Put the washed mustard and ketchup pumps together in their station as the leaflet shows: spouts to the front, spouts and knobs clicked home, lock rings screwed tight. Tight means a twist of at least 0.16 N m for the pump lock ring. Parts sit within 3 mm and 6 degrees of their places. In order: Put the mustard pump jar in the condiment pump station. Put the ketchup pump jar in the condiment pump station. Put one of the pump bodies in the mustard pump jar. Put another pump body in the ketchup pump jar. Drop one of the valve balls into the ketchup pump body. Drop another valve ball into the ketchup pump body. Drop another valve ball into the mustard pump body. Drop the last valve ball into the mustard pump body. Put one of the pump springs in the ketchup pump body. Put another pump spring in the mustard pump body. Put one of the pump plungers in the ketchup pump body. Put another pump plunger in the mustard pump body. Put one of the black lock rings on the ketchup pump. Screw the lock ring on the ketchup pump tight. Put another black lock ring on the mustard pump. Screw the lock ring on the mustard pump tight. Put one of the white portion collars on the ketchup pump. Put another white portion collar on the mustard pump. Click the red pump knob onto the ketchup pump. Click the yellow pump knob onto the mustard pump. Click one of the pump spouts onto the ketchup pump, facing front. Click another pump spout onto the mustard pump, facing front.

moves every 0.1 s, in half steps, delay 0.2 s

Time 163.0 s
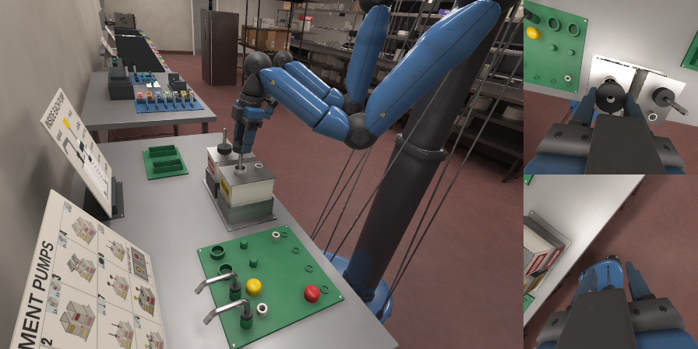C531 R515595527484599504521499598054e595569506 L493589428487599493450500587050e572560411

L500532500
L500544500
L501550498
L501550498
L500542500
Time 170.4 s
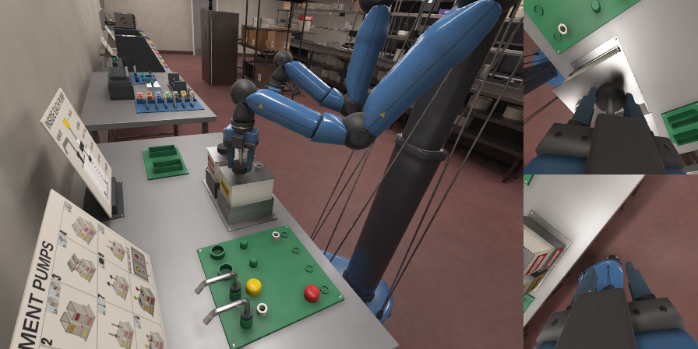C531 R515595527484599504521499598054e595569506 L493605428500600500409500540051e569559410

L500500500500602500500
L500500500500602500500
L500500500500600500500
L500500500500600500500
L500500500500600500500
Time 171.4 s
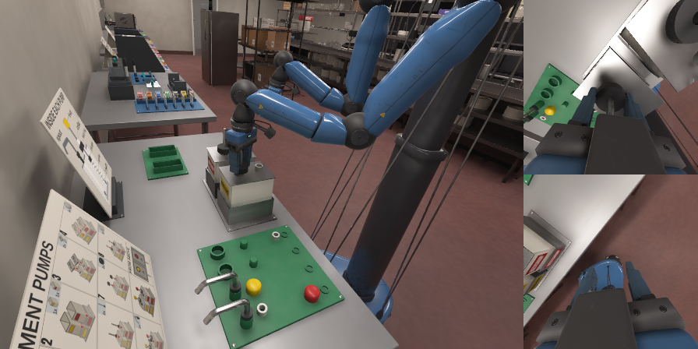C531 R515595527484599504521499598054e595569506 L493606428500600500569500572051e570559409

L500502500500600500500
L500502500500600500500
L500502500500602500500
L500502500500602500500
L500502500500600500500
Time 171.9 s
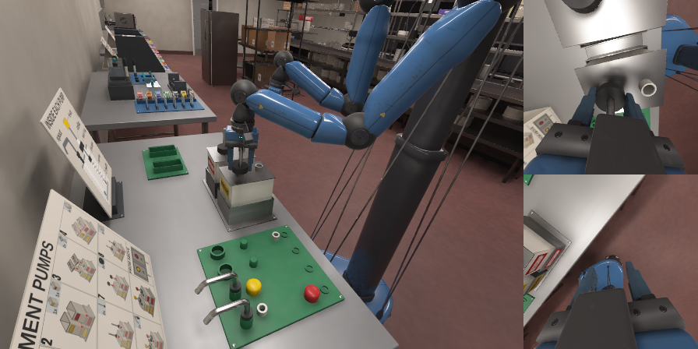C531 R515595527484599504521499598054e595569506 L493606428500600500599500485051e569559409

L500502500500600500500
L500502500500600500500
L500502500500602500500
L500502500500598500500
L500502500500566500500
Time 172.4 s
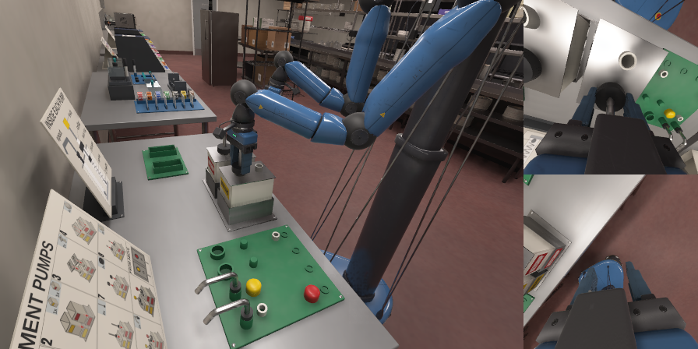C531 R515595527484599504521499598054e595569506 L493606428500600500545500411051e569559409

L500500500500526500500
hold
hold
L500500500500500500510
hold
hold
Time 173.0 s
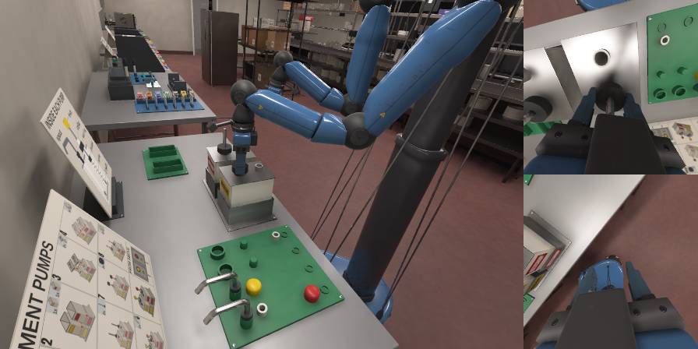C531 R515595527484599504521499598054e595569506 L493606428500600500507500400051e569559409

hold
hold
hold
L502500501500482500500
L502500501500442500500
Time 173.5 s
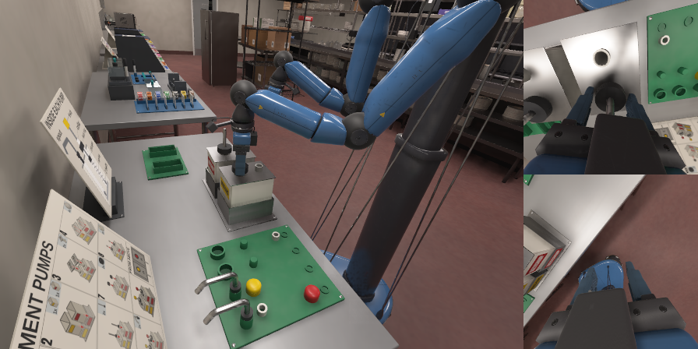C531 R515595527484599504521499598054e595569506 L492606428500600500507500400061e569559409

L501500498500408500500
L501498498500394500500
L500498500500392500500
L500500500500392500500
L500500500500392500500
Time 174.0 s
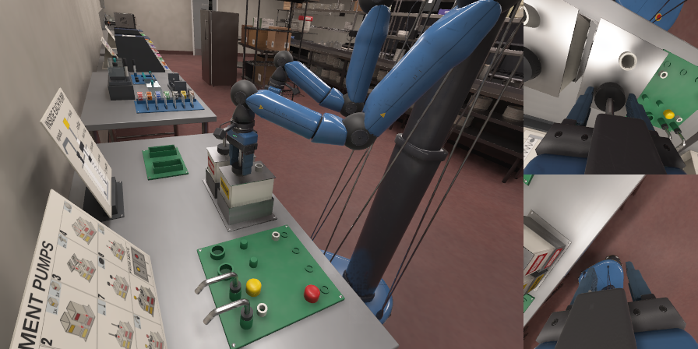C531 R515595527484599504521499598054e595569506 L493606427500600500577500436061e570559409

L500500500500394500500
L500500500500394500500
L502500501500392500500
L502500501500392500500
L500498500500392500500
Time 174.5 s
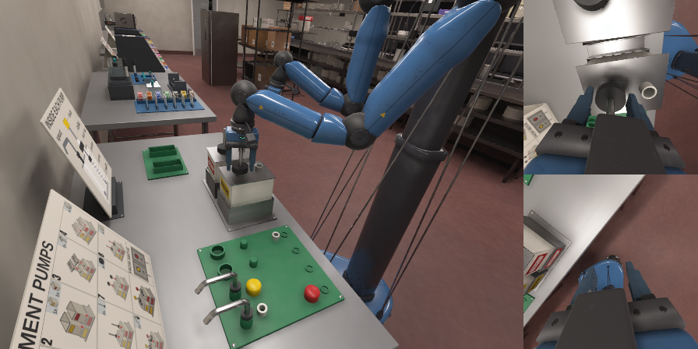C531 R515595527484599504521499598054e595569506 L493606428500600500595500532061e570560409

L500498500501394498500
L500500500501394498500
L501500498500392500500
L500500500500392500500
L500500500500392500500
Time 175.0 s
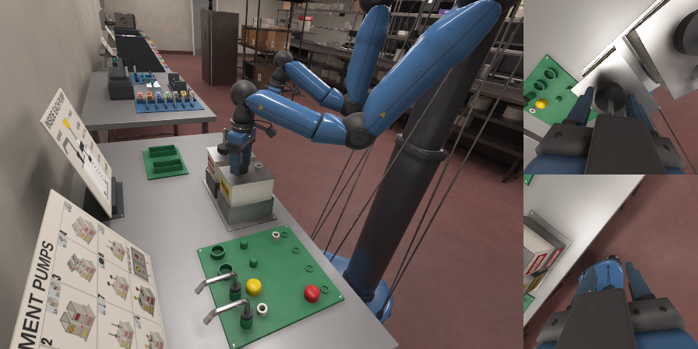C531 R515595527484599504521499598054e595569506 L493606428500600500522500598061e570559409

L500498500500392500500
L500498500500394500500
L500500500500394500500
L500500500500392500500
L500500500500392500500
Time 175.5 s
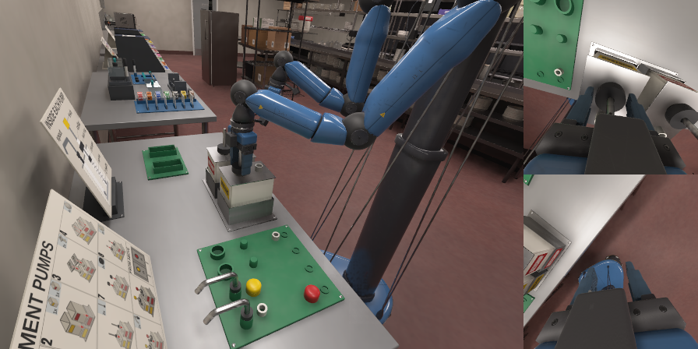C531 R515595527484599504521499598054e595569506 L493606428500600500428500570061e569559409

L500500500500392500500
L500498500500394500500
L502498501500394500500
L502500501500392500500
L500500500500392500500
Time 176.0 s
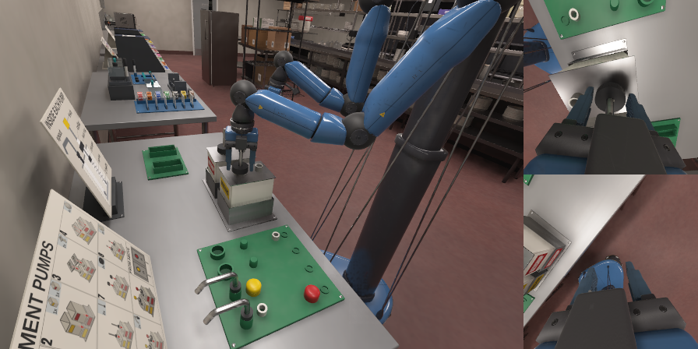C531 R515595527484599504521499598054e595569506 L493606428500600500403500475061e569559410

L501500498500392500500
L501500498500410500500
L500500500500452500500
hold
hold
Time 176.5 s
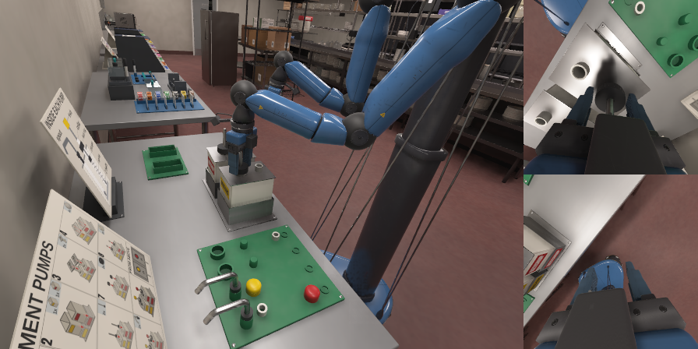C531 R515595527484599504521499598054e595569506 L493606427500600500453500412061e570559409

L500498500500500500484
hold
hold
hold
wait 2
L502500501499504502500
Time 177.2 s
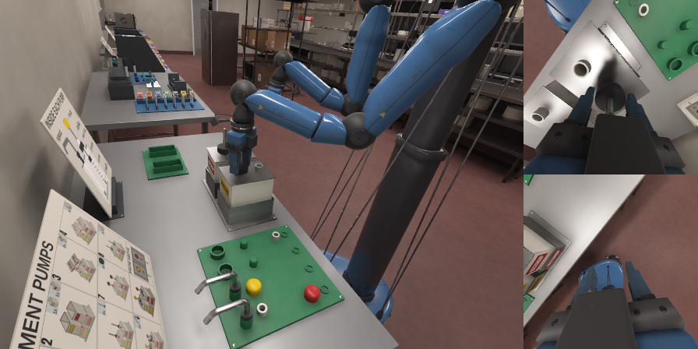C531 R515595527484599504521499598054e595569506 L493606428500600500453500412051e569559409

L502500501500536500500
L500500500500578500500
L500500500500602500500
L500500500500606500500
L500500500500606500500
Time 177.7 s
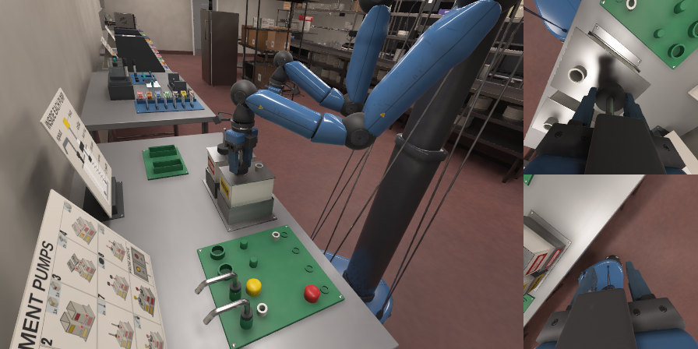C531 R515595527484599504521499598054e595569506 L493606428500600500423500436050e569559409

L500500500500606500500
L500500500500606500500
L500500500500606500500
L500500500500606500500
L500500500500606500500
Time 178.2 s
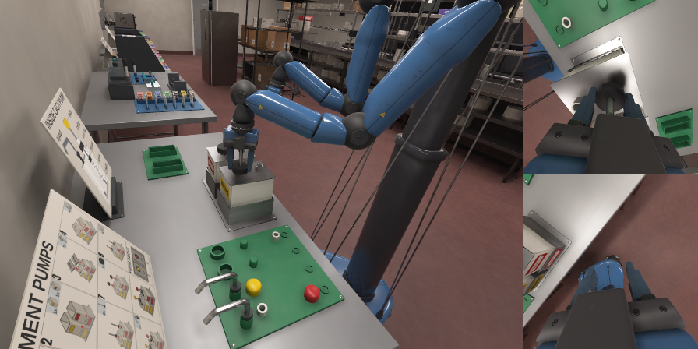C531 R515595527484599504521499598054e595569506 L493606428500600500405500532050e569559410

L500500500500608500500
L500500500500606500500
L500500500500606500500
L500500500500606500500
L500500500500606500500
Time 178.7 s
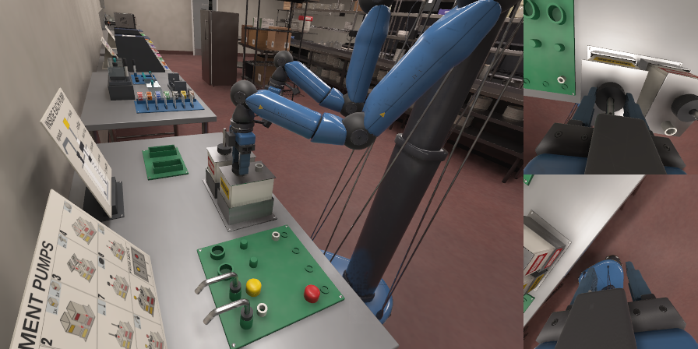C531 R515595527484599504521499598054e595569506 L493606428500600500476500597050e569559410

L500500500500606500500
L500500500500606500500
L500500500500606500500
L500500500500606500500
L500500500500606500500
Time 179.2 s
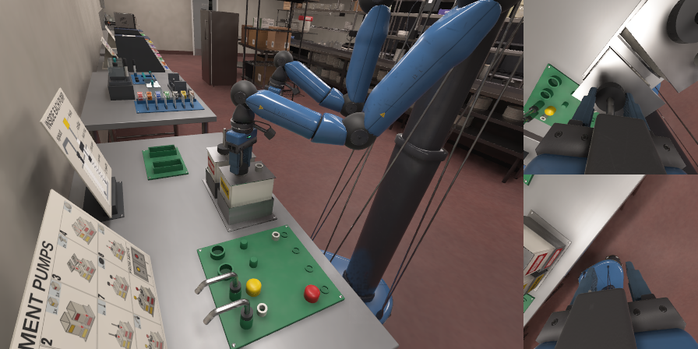C531 R515595527484599504521499598054e595569506 L493606428500600500570500572050e570559410

L500500500500608500500
L500500500500606500500
L500500500500606500500
L500500500500606500500
L500500500500596500500
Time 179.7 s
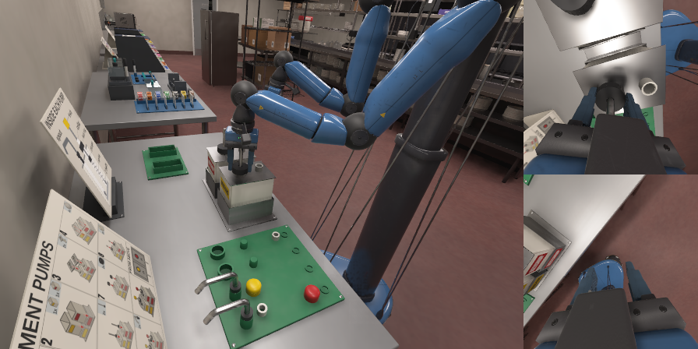C531 R515595527484599504521499598054e595569506 L493606428500600500598500479050e570560409

L500500500500586500500
L500500500500576500500
L500500500500570500500
L500500500500564500500
L502500501500558500500
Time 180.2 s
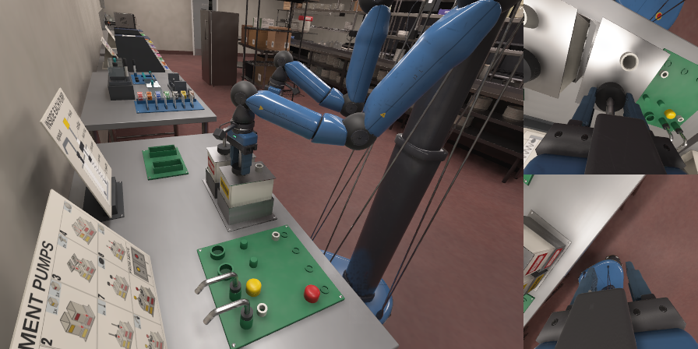C531 R515595527484599504521499598054e595569506 L493607427500600500551500414050e570560409

L502500501500554500500
L502500501500546500500
L500500500500530500500
L500500500500514500500
hold
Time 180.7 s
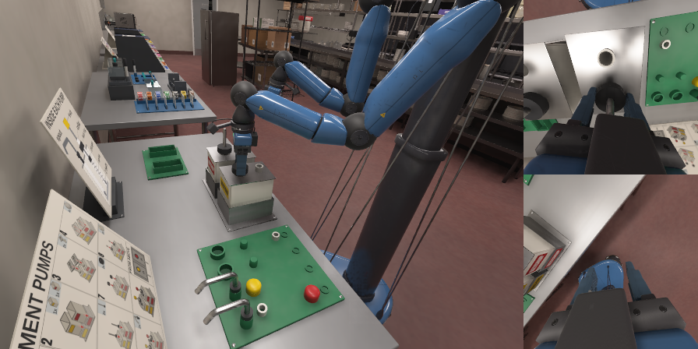C531 R515595527484599504521499598054e595569506 L493607427500600500508500400051e570560409

hold
L500500500500502500510
hold
hold
hold
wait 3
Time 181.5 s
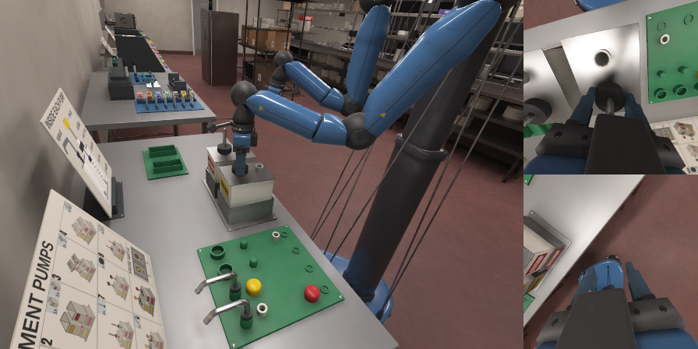C531 R515595527484599504521499598054e595569506 L493607427500600500505500400061e570560409

hold
L500480500
L503460502500494500500
L518456502501470503500
L537462502504446505500
L557478500507432504500
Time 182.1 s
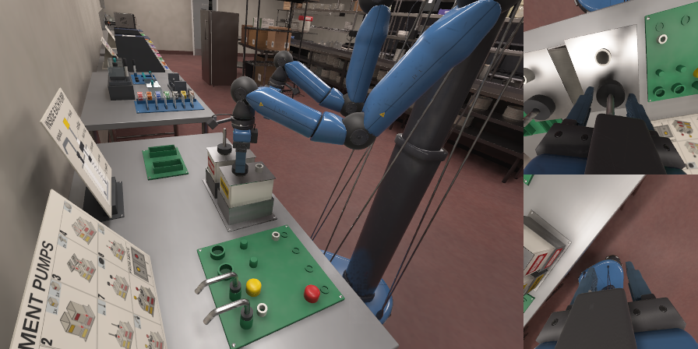C531 R515595527484599504521499598054e595569506 L493601428499600500509500400061e570560409

L570494501508426503500
L574506501510422499500
L574512501509422496500
L574516499509422494500
L571518495508422491500
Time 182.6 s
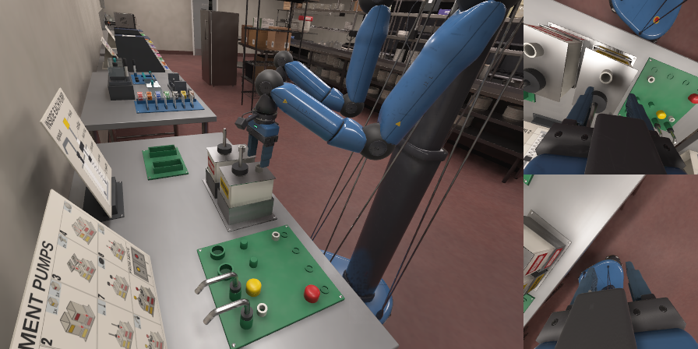C531 R515595527484599504521499598054e595569506 L510598428495600505570507429061e588566406

L566518485506422490500
L560518471506424490500
L545520455506424490500
L525520440505422492500
L504518432505422496500
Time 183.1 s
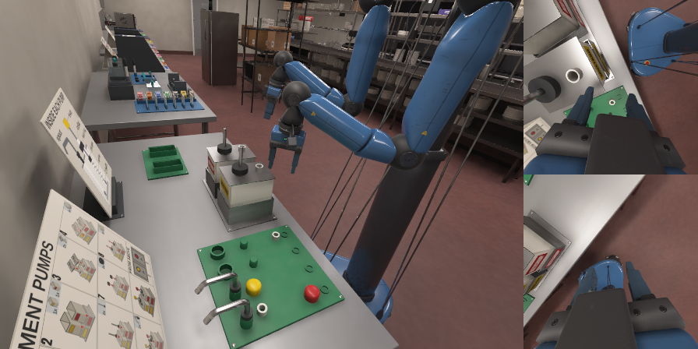C531 R515595527484599504521499598054e595569506 L528603423497600509600503494061e605569401

L489518430503422499500
L482526435502422501500
L482536442503422502500
L486548451502422504500
L489560460501422506500
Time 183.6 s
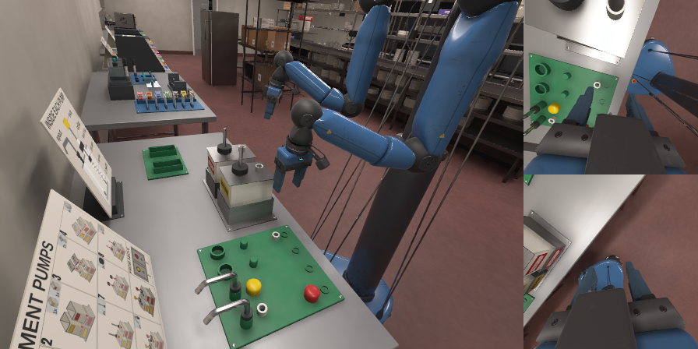C531 R515595527484599504521499598054e595569506 L527609405492599511577500564061e611569400

L494566472501422506500
L495570481500424504500
L496570488500426504500
L496566495500430504500
L498554499500450504500
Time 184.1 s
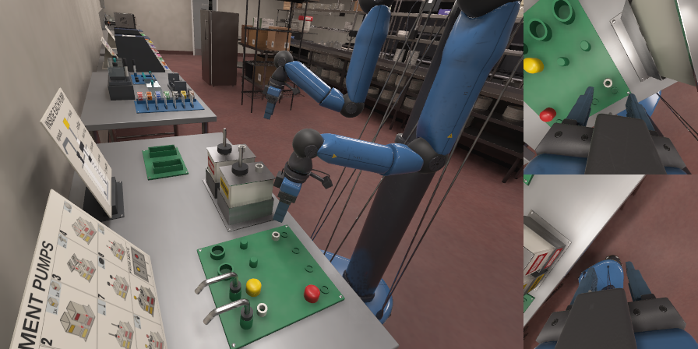C531 R515595527484599504521499598054e595569506 L525627397483598502513500599061e615568401

L500538500499472502500
L502520501499488502500
hold
L500500500500500500500
hold
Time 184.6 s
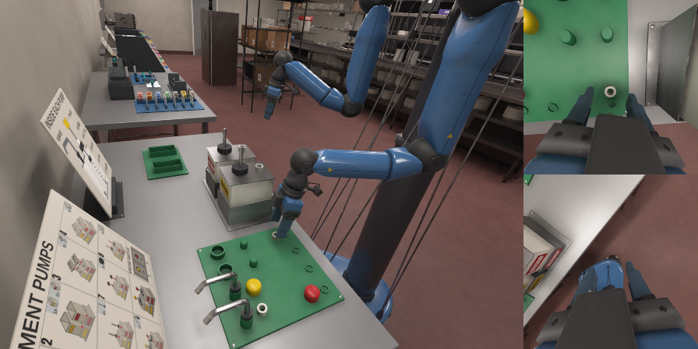C531 R515595527484599504521499598054e595569506 L525638396481598496480500598061e615568401

hold
hold
hold
L500516500500500500481
L500534500
L500538500
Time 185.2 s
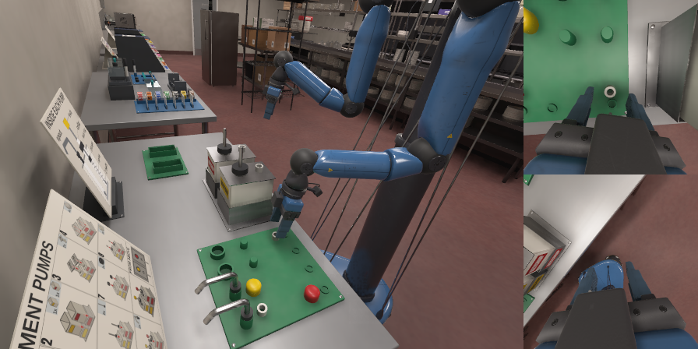C531 R515595527484599504521499598054e595569506 L525639396481598496480500598061e615568401

L500532500
L500520500
hold
hold
L503498499
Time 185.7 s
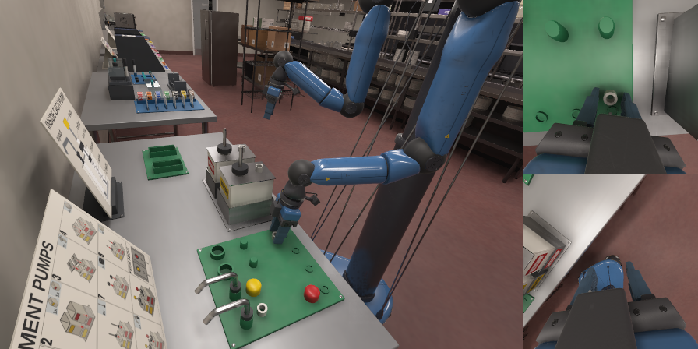C531 R515595527484599504521499598054e595569506 L524646396481598496480500598042e613568401

hold
hold
hold
L500500500500500500476
hold
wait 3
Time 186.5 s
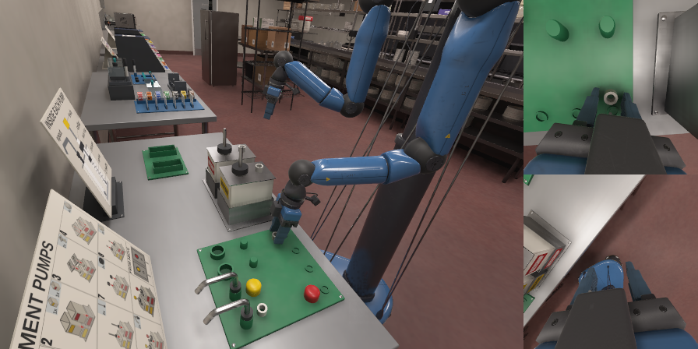C531 R515595527484599504521499598054e595569506 L525646396481598496480500598042e613568401

hold
hold
hold
L500500500500500500495
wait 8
L500478500
L499452502500504500500
L499428506500510500500
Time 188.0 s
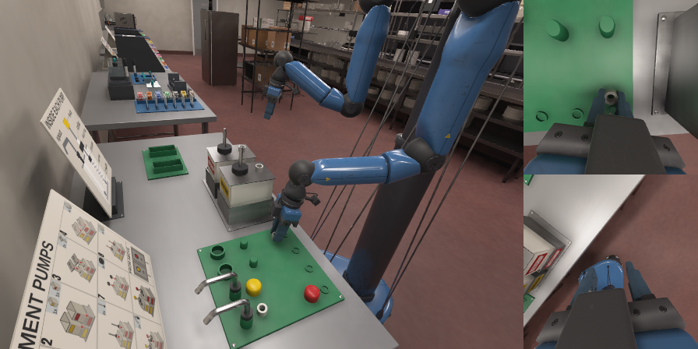C531 R515595527484599504521499598054e595569506 L525646396481598496480500598022e614568401

L497410512500514500500
L498402522500514500500
L496404533501516498500
L491408544501516498500
L490412555500516500500
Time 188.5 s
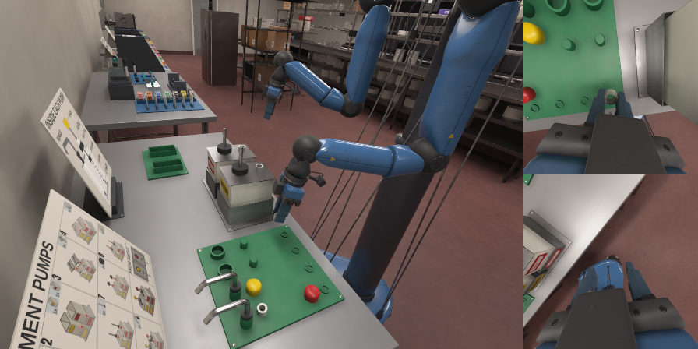C531 R515595527484599504521499598054e595569506 L524623400480598498490500600022e616568400

L488420565500516500500
L484428575501516498500
L475434579501516498500
L465438579503518499500
L451444578502518501500
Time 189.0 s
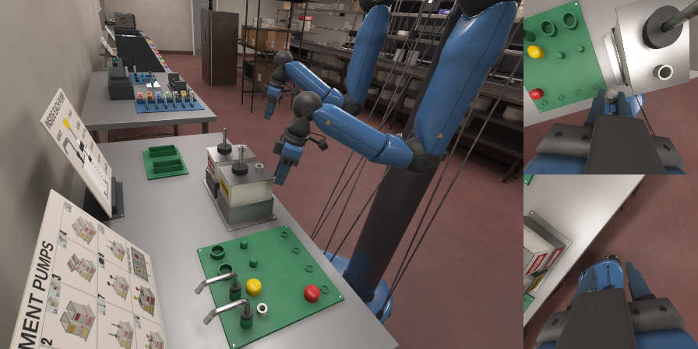C531 R515595527484599504521499598054e595569506 L521601417480598501505501600022e605569401

L444450576500516500500
L437456571501516498500
L432460568500516500500
L426466567502516501500
L423470563502516501500
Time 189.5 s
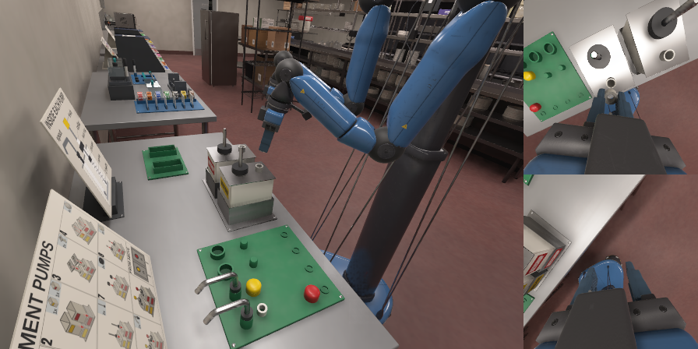C531 R515595527484599504521499598054e595569506 L506587437481598504521500598022e582564411

L420472561502516501500
L420476561500516500500
L424486559500514500500
L431498551501514503500
L453514534501510503500
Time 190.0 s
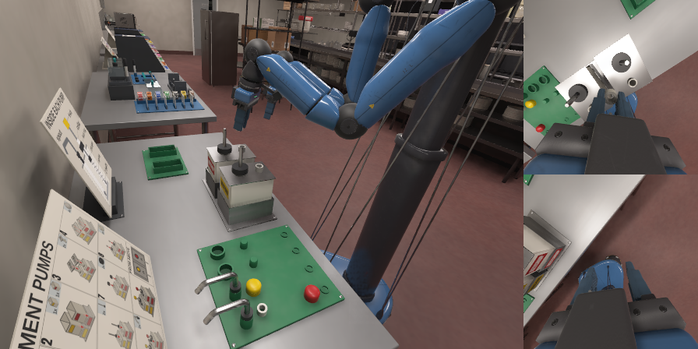C531 R515595527484599504521499598054e595569506 L485580455483598507536500593022e561552422

L478524517502506501500
L495520504
hold
L501500498
hold
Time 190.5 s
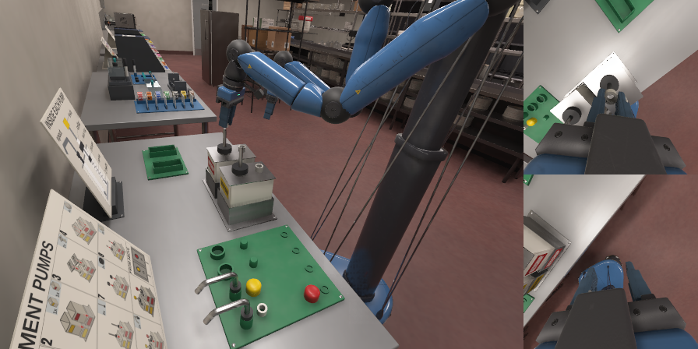C531 R515595527484599504521499598054e595569506 L476584461483598508542500591022e556548424

hold
hold
hold
hold
hold
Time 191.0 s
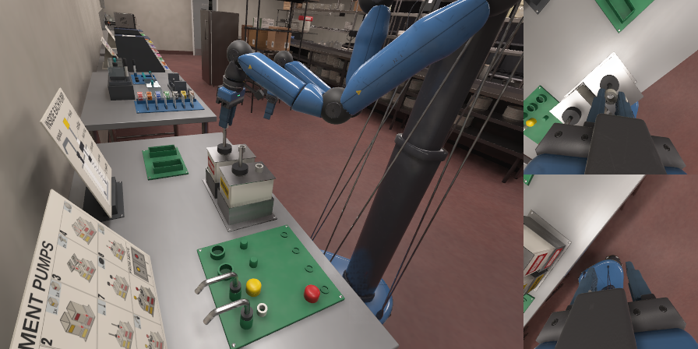C531 R515595527484599504521499598054e595569506 L476584461483598508542500591022e556548424

hold
L500508500
L500516500
L500518500
L500520500
